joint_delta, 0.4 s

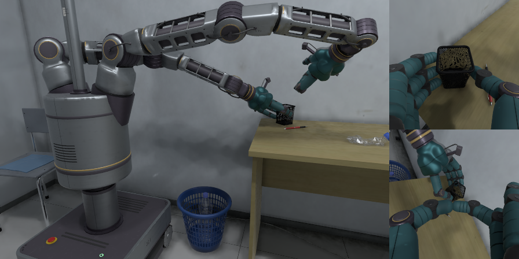R joints 96 57 47 33 9 98 -61, 362 -940 993, 69 48 -54, 72 -39 57, 0, tips 0 -16 208, 37 134 229, 0 7 209, -37 121 233. L joints -52 105 41 42 47 -35 1, 523 -867 822, 56 -68 -48, -77 -63 0, 71, tips 0 52 232, 37 -49 235, 0 -48 234, -37 -46 235. Torso joints 17. Camera -897 -863 1106, 91 33 -27, 33 -94 -3

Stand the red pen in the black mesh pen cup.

R492481475513497470593525t500487501i500527480m500518502r500536479 L510489496530483490521485t500496500i500504499m500501499r500501500
